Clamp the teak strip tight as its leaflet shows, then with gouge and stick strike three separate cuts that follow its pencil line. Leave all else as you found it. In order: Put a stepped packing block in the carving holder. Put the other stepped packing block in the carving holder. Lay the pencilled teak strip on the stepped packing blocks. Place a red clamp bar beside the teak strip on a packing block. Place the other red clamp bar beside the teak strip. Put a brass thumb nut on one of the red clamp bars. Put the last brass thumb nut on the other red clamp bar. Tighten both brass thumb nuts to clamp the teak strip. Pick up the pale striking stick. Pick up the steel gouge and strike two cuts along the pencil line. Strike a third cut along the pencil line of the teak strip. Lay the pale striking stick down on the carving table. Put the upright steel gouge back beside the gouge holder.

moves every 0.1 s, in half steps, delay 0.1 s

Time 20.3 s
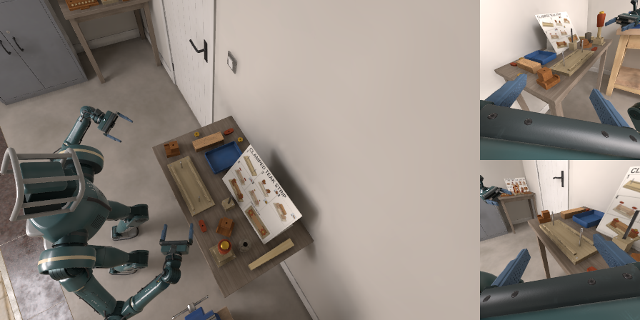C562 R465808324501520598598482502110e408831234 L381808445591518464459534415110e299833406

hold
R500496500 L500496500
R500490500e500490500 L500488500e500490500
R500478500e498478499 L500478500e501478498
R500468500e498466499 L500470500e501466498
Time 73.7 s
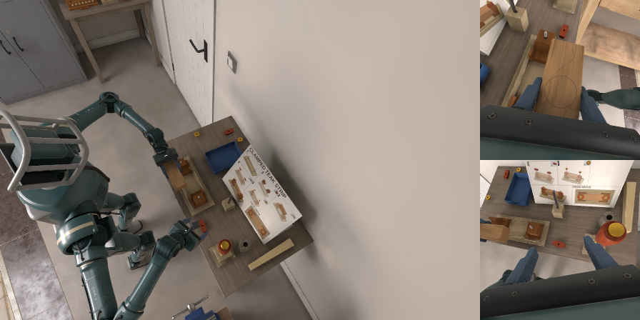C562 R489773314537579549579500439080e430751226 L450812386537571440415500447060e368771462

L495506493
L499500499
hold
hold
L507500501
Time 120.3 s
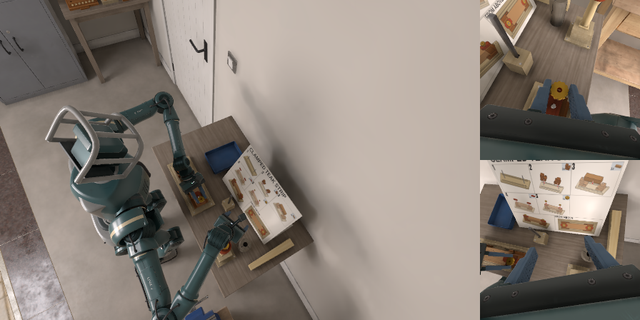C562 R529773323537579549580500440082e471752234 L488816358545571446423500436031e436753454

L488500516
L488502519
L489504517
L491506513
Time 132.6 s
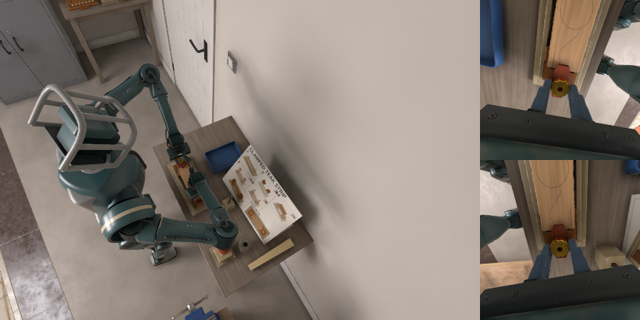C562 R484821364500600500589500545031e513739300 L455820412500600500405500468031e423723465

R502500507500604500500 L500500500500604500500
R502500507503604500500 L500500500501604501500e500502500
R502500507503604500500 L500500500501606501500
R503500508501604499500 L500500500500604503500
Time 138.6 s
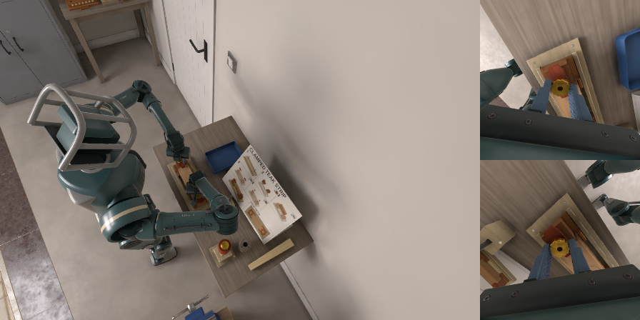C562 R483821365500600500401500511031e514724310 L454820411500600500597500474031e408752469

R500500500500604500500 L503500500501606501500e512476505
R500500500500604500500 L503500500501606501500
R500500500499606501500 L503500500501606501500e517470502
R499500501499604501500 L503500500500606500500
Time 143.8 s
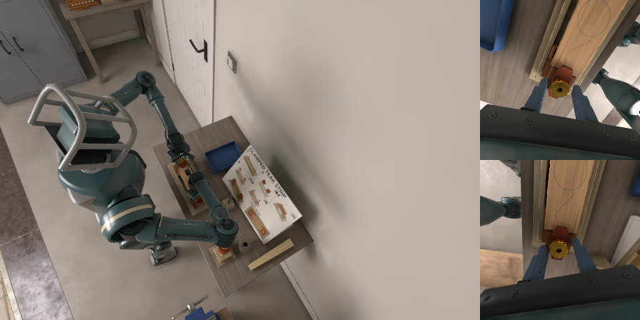C562 R484821365501600500544499590043e514735303 L455821412500600500443500418043e414740469

R500500500499398501500 L500500500500396500500e492518500
R500500500501396501500 L501500499499396499500
R500500500501396501500 L501500499499396499500
R499500499500396500500e502476515 L499500499499396499500e490520499
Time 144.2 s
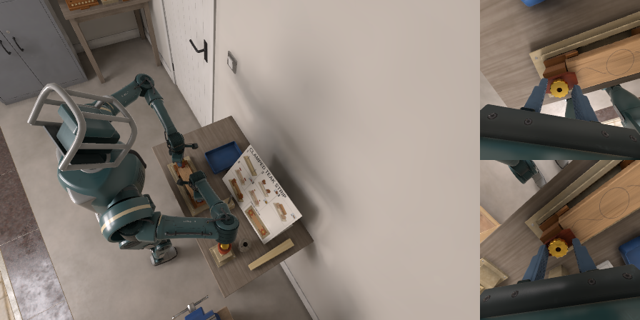C562 R484821365500600500468500595043e514731305 L455821411500600500518499402043e411745469

R500498500500396500500 L500500500500396500500
R500500500500398500500 L500500500500396500500
R500500500500398500500 L500500500500396500500
R500500500500396500500e499478516 L500500500499396499500e489520498
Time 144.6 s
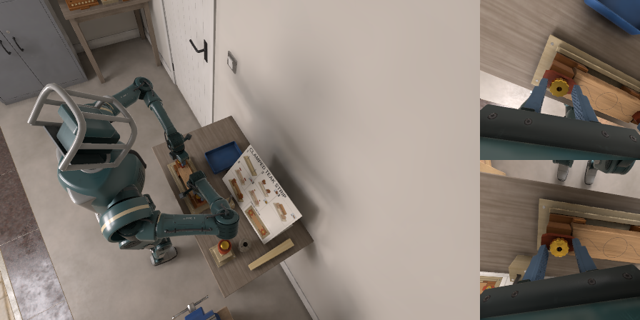C562 R484821365500600500411500545043e514727308 L455820411500600500582500443043e409750469

R500500500500396500500 L500500500500396497500
R500500500500402500500 L500500500500404500500
R500500500500438500500 L500500500500440500500
L500500500500478500500
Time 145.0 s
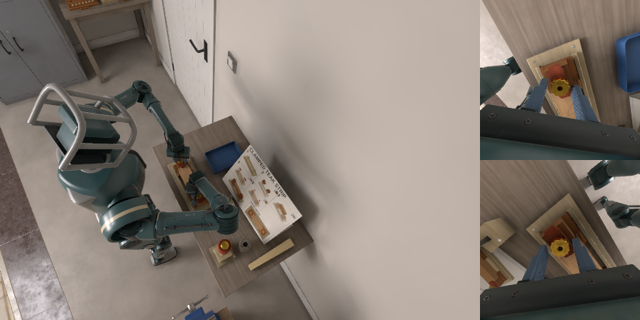C562 R483821365500600500402500481043e514723311 L454821412500600500600500504043e407754468

hold
R500500500500500500460 L500500500500500500460
R500500500500500500460 L500500500500502500460
R500500500500500500461 L500500500500502500460
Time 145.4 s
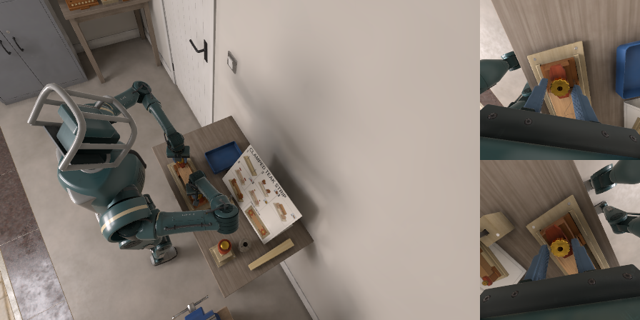C562 R483821365500600500402500480032e514723311 L454820412500600500600500505034e407755468

L500500500500500500466
hold
hold
R503500500500508500500 L503500500500508500500
R503500500500544500500 L503500500500544500500
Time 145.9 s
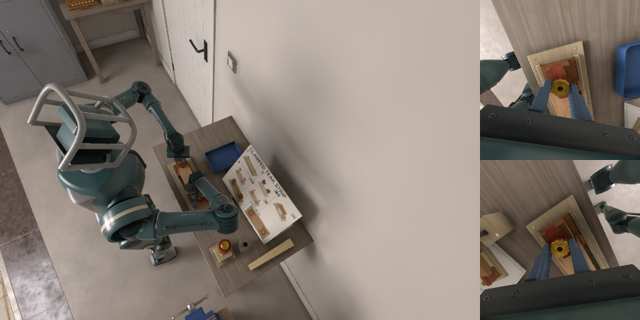C562 R483821365500600500402500480031e514723311 L454820412500600500600500505031e407754468

R501500501500584500500e501510490 L503500500500582500500e512476505
R501500501500602500500 L501500501500602500500
R501500501500602500500 L503502500501604501500
R500500500500604500500 L503502500501606501500
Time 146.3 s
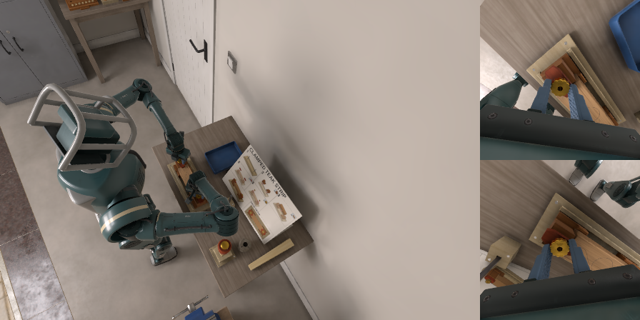C562 R484821365500600500408500540031e514727308 L454820412500600500585500448031e409750469

R500500500500604500500 L503500500500606500500e516472501
R499500501500606500500 L503500500500606500500
R499500501500604500500 L503500500500606500500
R499500501500602500500e498514496 L504502498500606500500
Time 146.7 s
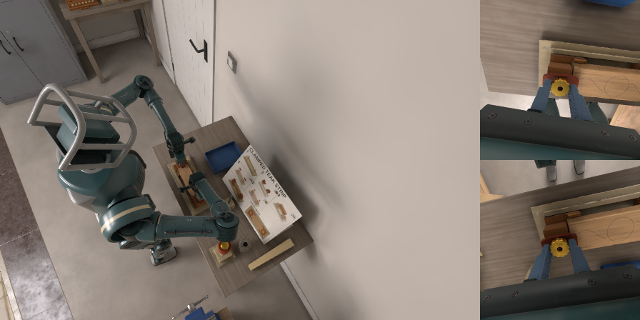C562 R484821365500600501463499593031e514732304 L454821412500600500524500403031e411745470

R499500504499604501500 L504502498501606499500
R499500504499606501500 L504502498501606499500
R499500504500606500500 L504502498500608500500
R499500504500604500500 L503502497500606500500e517472496
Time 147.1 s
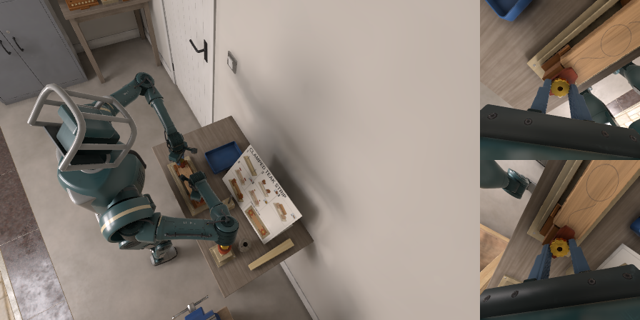C562 R484821364500600500540500591031e514736302 L454821412500600500447500415031e414740470

R500500506500602500500 L503502497500604500500
R499500507500604500500 L503502497500606500500
R499500507500604500500 L503502497500606500500
R502500507503604500500e497516492 L500502497501606501500
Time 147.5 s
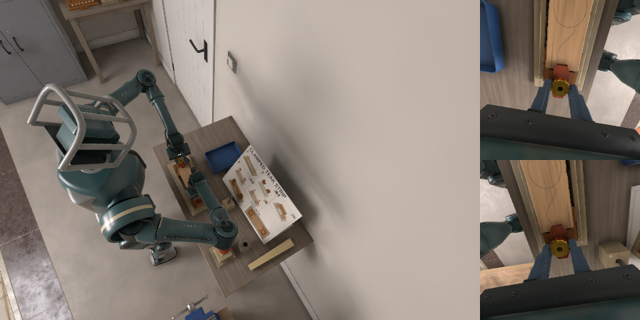C562 R484821364500600499593500536031e513741300 L454821412500600500403500477031e417735469

R502500507503604500500 L500502497501606501500
R502500507501604499500 L500502497500606503500
R503500508501604499500 L500502497500606503500
R503500508501604499500 L499502499500606503500e515474492
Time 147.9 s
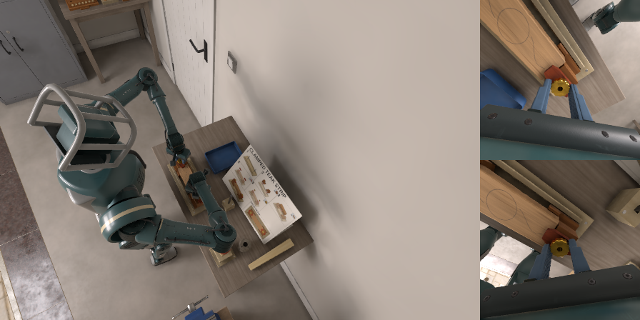C562 R483822364500600499592500460031e512745298 L455821412501600500415500553031e419731468

R505500507503604497500 L499502499500606503500
R505500507503604497500 L499502499502604504500
R505500507500604497500e496518496 L497502500502604504500
R506500505500604497500 L497502500503604503500
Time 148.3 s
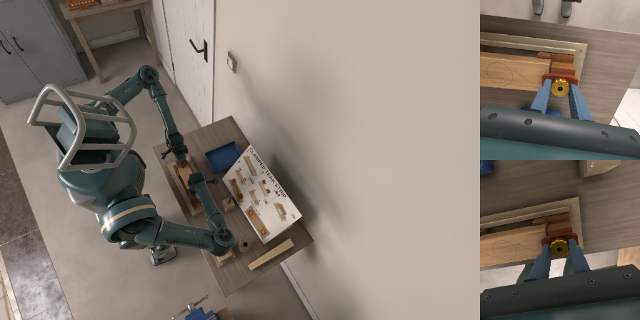C562 R483822364499600500537500407031e510750296 L455821412501600500477501597031e422726466

R506498505500604497500 L497502500503604503500
R506498505500604497500 L497502500503604503500
R506498505500598497500 L497502503503598503500
R504498504499560499500 L497502503501560501500
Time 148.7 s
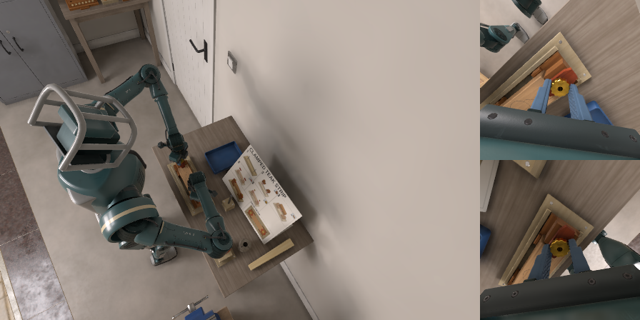C562 R483822364500600500461500408031e508755294 L455821411500600500553500585031e424722464

R506498503500522500500 L497500503501522501500
hold
hold
R506498503500500497512 L497500503501498501512
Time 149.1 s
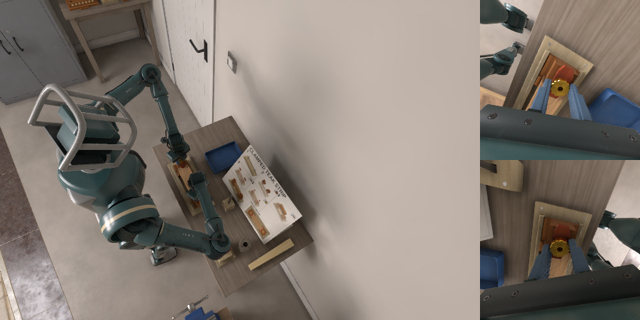C562 R483822364499600500445499417031e508756294 L455821411500600499567500574031e424722464

hold
hold
hold
R500502500500492500500e503492506 L500500500500494500500
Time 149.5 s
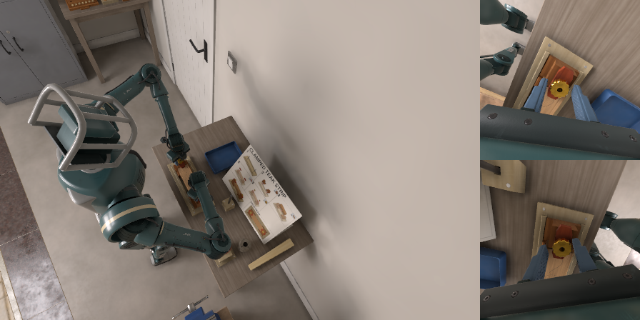C562 R484821365500600500444500417043e508756294 L454821412500600500567500574043e424722464

R500502500500454500500e507484507 L501500499500456500500e501504501
R499500501500416500500 L500502500501416499500
R497500500500398500500 L500502500500398497500
R499500499499398501500 L500500500499398499500
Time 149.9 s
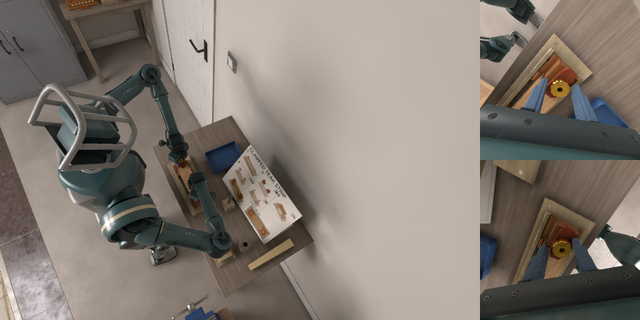C562 R484822365501600500483500401043e510752296 L454821411500600501531500595043e423724465

R500500500500396500500e509474508 L500500500499396499500e490518507
R500500500500396500500 L501500499499396499500
R500500500500396500500 L500500500499396499500
R500500500501398501500 L500500500500396500500
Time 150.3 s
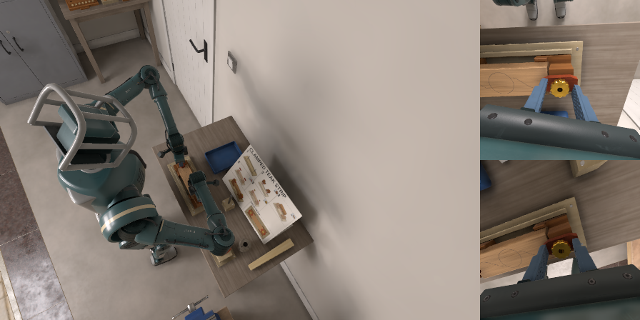C562 R484822365501600500558499419043e511747298 L455821411500600500455500589043e420729467

R500498500501396501500e507474510 L500500500500396500500e492518503
R500500500500396500500 L500500500500398497500
R500500500500396500500 L500500500500398497500
R499500499500398500500 L500500500499396499500
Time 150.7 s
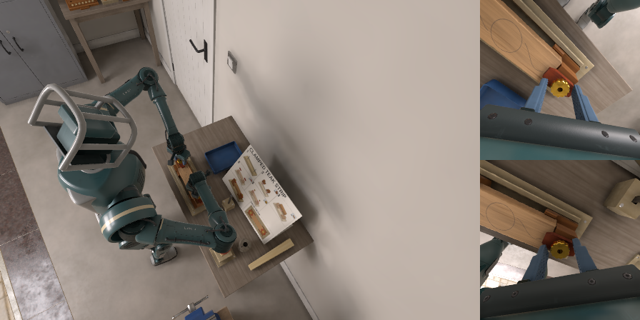C562 R484822365500600500599500484043e513742299 L454821412500600500405500531043e418733468

R500500500500398500500e505476510 L501500499499396499500e492518503
R500500500500396500500 L500500500500396500500
R500500500500396500500 L501500499499396499500
R500500500500396500500 L500500500499396499500
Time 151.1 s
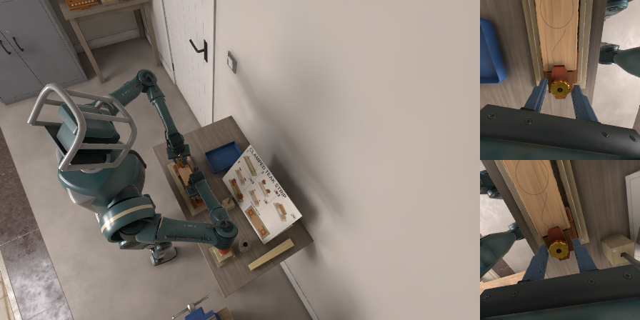C562 R484822365500600500581500558043e513738302 L455821412499600500411499455043e415738469

R500500500501396501500e505476513 L500500500500396500500e490516502
R500500500500396500500 L500500500500396500500
R500500500500396500500 L501500499500396497500
R499500499499398501500 L500500500500398497500
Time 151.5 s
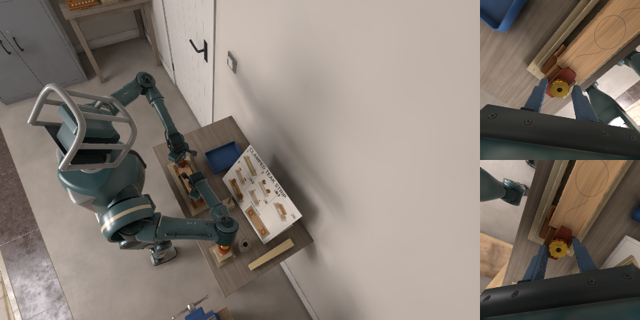C562 R484822365500600500516500599043e514733304 L455821412500600500469500405043e413743469

R500500500500396500500 L500500500500396500500e492518500
R500500500500394500500 L500500500500394500500
R500500500501396501500e499474518 L500500500499396499500
R500500500500398500500 L500500500499396499500
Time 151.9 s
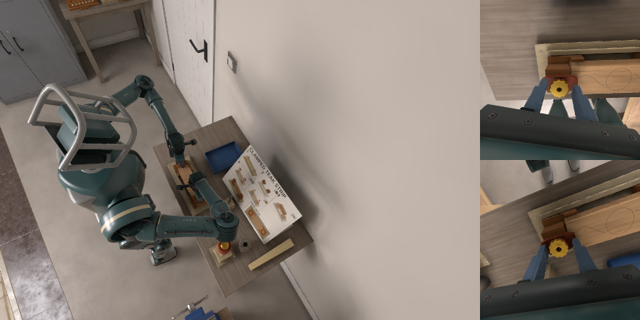C562 R484822365500600500442500581043e514728307 L455821411500600500546500411043e410747469

R500498500500398500500 L500500500500398500500
R500500500500394500500 L501502499500396500500
R501500499500396500500 L501500499500396497500e491520498
R500500500500402500500 L500500500500402497500
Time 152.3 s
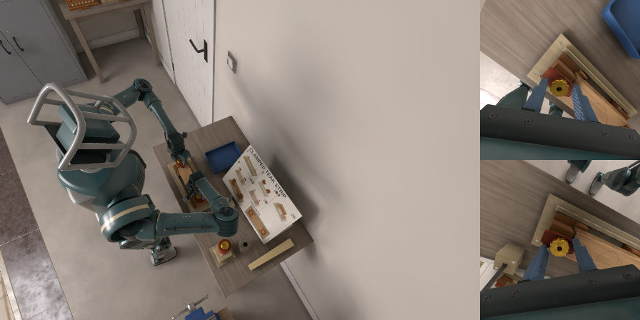C562 R484822365500600500401500517043e514724310 L455821412500600500595500469043e408753468

R500500500500438500500 L500500500500438500500
R500500500
L500500500500498500500
R500500500500500500460 L500500500500500500460
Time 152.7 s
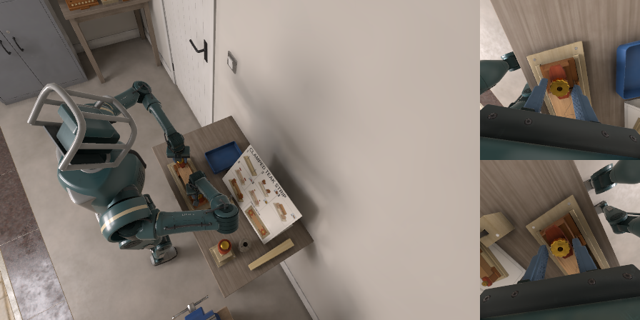C562 R484822365500600500402500480043e514723311 L455821412500600500600500506043e407754468

R500500500500500500460 L500500500500500500460
R500500500500500500460 L500500500500500500461
hold
R501500501500508500500 L501500499499508499500
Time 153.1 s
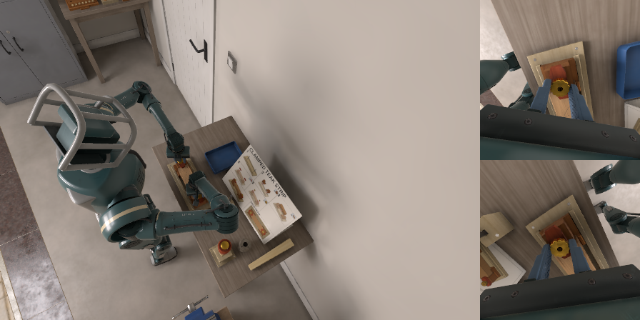C562 R483822365500600500402500479031e514723311 L454821412500600500600500506031e407754468

R501500501500544500500 L501500499500544500500
R501500501500584500500e501514490 L501500499500584500500
R501500501500602500500 L503500500500602500500
R501500501500604500500 L503500500500606500500e513474504
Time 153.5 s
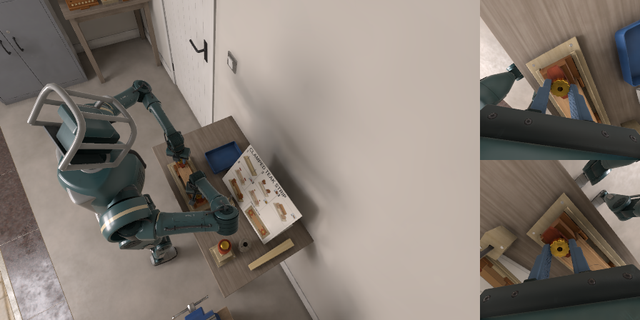C562 R483822365500600500402500521031e514726309 L454821412500600500594500465031e408751469

R501500501500604500500 L503500500501606501500
R500500500500604500500 L503500500501604501500
R499500501500604500500e500516492 L503500500501606501500e516474501
R499500501500602500500 L503500500500604500500
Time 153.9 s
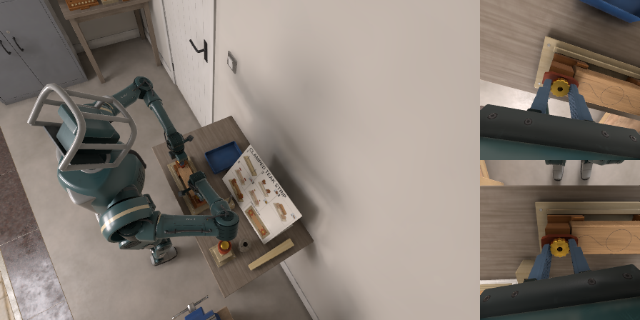C562 R484822365500600500446499584031e514730306 L454821412500600500542500409031e411746469

R500500503500604500500 L503500500500606500500
R499500504499604501500 L504500498503606500500
R499500504499604501500 L504500498501604499500e518476495
R499500504500606500500 L503500497500606500500
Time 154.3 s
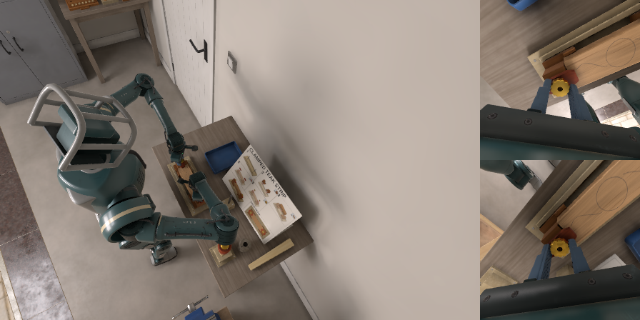C562 R484822364500600500521500598031e514735303 L454821412499600500465500406031e414741469

R499500504500604500500e497518494 L503500497500606500500
R500500506500604500500 L503500497500606500500
R500500506500604500500 L503500497500606500500
R500500506501604499500 L501500499500606500500
